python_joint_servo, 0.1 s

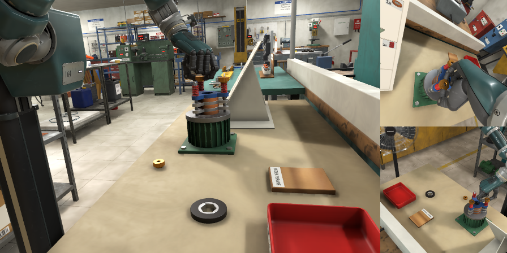R joints 133 14 -124 117 90 -78 131, 472 -15 169, 1 0 -100, 79 -61 0, 13, tips 14 26 108, 18 64 107, 6 44 66, -10 43 58, -21 41 53. Torso joints 611. Base. Camera 484 -772 264, -6 96 -28, 100 5 -7
arm.servo_j([2.320, 0.238, -2.170, 2.041, 1.573, -1.360, 2.289])
arm.gripper.move(0.013)
arm.move_thumb(0.014, 0.026, 0.108)
arm.move_index(0.018, 0.064, 0.107)
arm.move_middle(0.006, 0.044, 0.066)
arm.move_ring(-0.010, 0.043, 0.058)
arm.move_little(-0.021, 0.041, 0.053)
torso.move(0.611)
base.move(0.000, 0.000, 0.000)

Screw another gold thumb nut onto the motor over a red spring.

arm.servo_j([2.317, 0.393, -2.174, 2.150, 1.367, -1.176, 1.951])
arm.gripper.move(0.015)
arm.move_thumb(0.015, 0.024, 0.108)
arm.move_index(0.018, 0.065, 0.108)
arm.move_middle(0.006, 0.044, 0.065)
arm.move_ring(-0.010, 0.043, 0.057)
